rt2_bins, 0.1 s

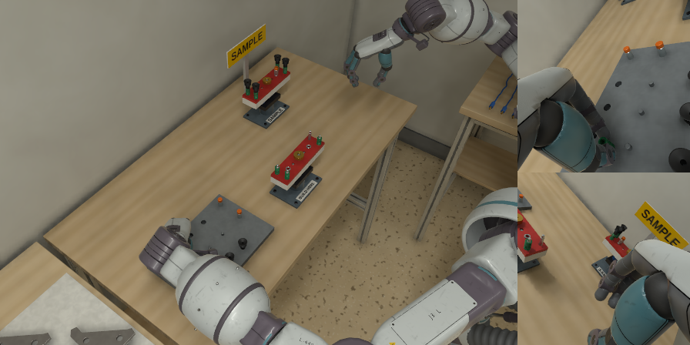R 679 -36 239, 0 0 -100, 83 56 0, 40, tips 22 27 153, 34 88 155, 9 89 154. L 704 660 43, 3 -3 -100, -81 59 -5, 0, tips 21 -43 153, 24 -73 155, 9 -54 84. Camera 92 997 1123, 47 -47 -75, -71 -71 0

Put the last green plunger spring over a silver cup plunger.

0 128 128 128 128 128 128 168 128 128 128 128 128 128 128 128 128 128 127 133 128 128 128 255 128 128 128 128 128 128 128 127 127
